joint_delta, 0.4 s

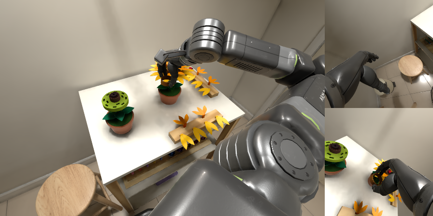R joints 109 100 -89 140 64 -80 59, 348 -396 1035, 11 -4 -99, 94 -31 12, 39, tips 15 20 124, 24 73 125, 7 73 125, -10 40 63, -21 39 57. L joints 97 69 -65 125 81 -86 46, 414 259 1096, 0 0 -100, -99 17 0, 96, tips 15 12 123, 21 -106 124, 4 -106 125, -13 -107 122, -28 -104 102. Torso joints 276. Base. Head -47 46. Camera 71 -59 1364, 44 -50 -74, -73 -69 4

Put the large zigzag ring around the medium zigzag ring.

R461268500470446423690497t500502499i500499500m500499500r500500500l500500500 B500500500 E501500
